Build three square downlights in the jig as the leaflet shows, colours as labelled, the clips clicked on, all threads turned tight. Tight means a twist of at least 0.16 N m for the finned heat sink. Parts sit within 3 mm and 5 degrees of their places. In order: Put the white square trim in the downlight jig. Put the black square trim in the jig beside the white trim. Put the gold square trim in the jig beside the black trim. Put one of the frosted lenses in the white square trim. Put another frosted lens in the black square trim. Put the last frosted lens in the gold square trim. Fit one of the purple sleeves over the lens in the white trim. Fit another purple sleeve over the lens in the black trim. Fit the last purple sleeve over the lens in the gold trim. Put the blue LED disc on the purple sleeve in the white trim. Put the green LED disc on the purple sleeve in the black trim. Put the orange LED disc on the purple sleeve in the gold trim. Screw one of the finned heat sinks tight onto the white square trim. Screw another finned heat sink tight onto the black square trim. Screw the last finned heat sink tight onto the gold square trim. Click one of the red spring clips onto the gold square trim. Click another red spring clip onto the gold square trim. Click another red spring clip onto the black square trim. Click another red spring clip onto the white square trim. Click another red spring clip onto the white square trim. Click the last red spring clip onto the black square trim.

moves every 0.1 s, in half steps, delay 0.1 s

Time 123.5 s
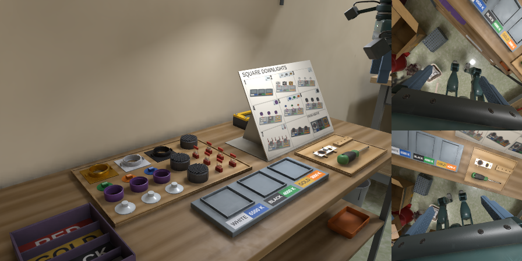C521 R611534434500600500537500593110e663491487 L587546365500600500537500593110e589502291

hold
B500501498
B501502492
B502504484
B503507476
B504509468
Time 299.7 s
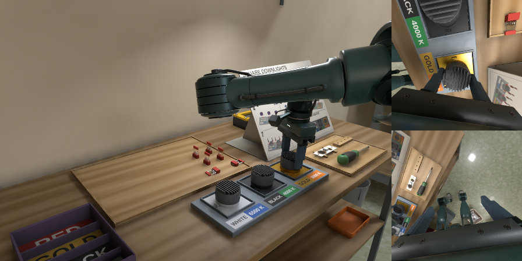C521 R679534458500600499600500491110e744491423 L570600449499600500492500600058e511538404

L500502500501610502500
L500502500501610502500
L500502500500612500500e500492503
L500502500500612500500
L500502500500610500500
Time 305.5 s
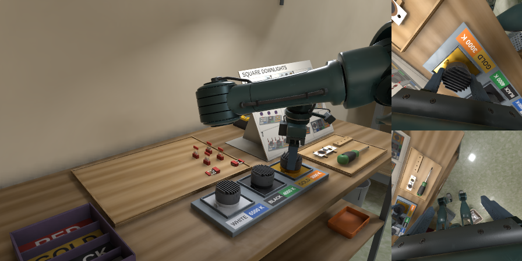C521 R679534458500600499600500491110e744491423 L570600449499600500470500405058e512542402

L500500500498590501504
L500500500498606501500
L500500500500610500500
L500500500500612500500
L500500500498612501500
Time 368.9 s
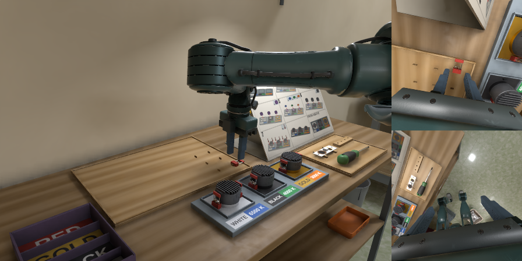C521 R679534458500600500600500491110e744490423 L531599460500600500560500420035e507522392

L498522497
L500526497
L500524500
L500520500
L499514498
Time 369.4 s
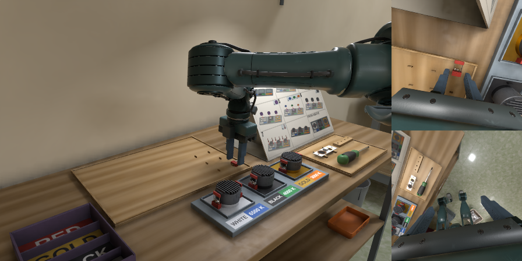C521 R679534458500600499600500491110e744490423 L531605460500600500561500421035e507523394

hold
L500502500
L500500500500500500482
L500500500
hold
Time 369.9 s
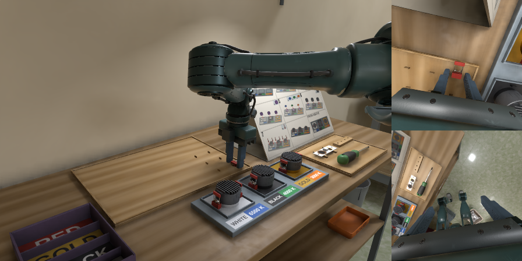C521 R679534458500600499600500491110e744490423 L531606459500600500561500421030e507523394

hold
hold
L500500500500500500494
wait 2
L500492500
L500484500
L500476500
L500472500500504500500
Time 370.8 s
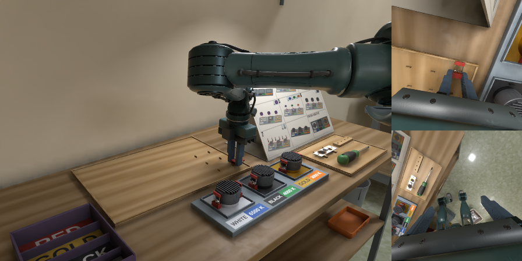C521 R678534458500600499600500491110e744490423 L531604459500600500561500421021e507523393

L497468500500528500500
L496466498502552499500
L488472492502564499500
L482480486500566500500
L475490484500566500500
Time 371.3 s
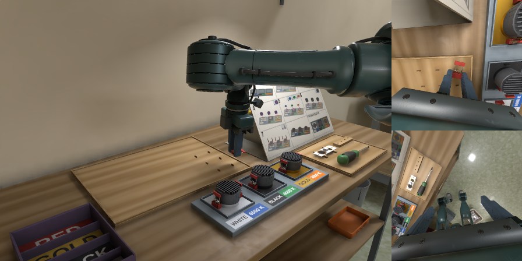C521 R679534458500600499600500491110e744490423 L530596459501600501532500405021e507521390

L472496481500566500500
L472498481502566499500
L472500481503566500500e497496474
L471500480501566502500e500496474
L472500481503566500500
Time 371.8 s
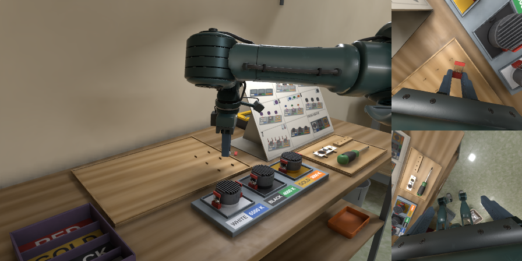C521 R679534458500600499600500491110e744491423 L522595453501600501465502406021e506517382

L471500480502566499500
L469500481501566502500
L472500481501566502500
L472500481503566500500
L471500480503566500500
